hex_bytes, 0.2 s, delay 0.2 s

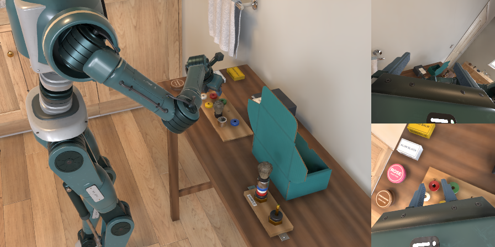R 98 921 1339, 29 82 49, 84 2 -54, 41. L -106 442 1476, 89 7 -46, -43 -23 -87, 110. Base. Camera 962, 0 63 78, 100 1 0

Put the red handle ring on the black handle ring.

7FA7F58167F37FE817A10800800800800800800000800800800
